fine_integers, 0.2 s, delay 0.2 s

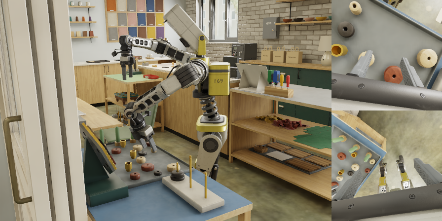R 465 -23 1183, 0 0 -100, 0 -100 0, 110. L 236 414 912, -25 -34 -91, -82 57 1, 60. Base. Camera -126 1788 1417, 19 -95 -23, -98 -19 -3
46494,-2334,118278,31415,-6,8,11000,23638,41386,91228,12685,-24292,2689,5994,0,0,0

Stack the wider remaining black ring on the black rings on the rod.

46500,-2336,118270,31419,-6,2,11000,28394,33198,89552,13522,-23852,3014,5994,1,5,3
